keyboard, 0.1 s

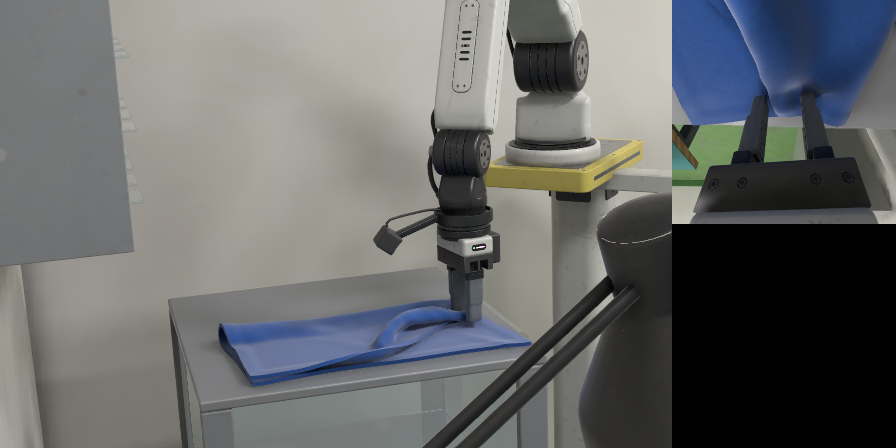R 133 424 1292, 0 100 0, -38 0 92, 28. Camera 1327, -1 23 97, 100 6 0

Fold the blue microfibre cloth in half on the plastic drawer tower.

> f1
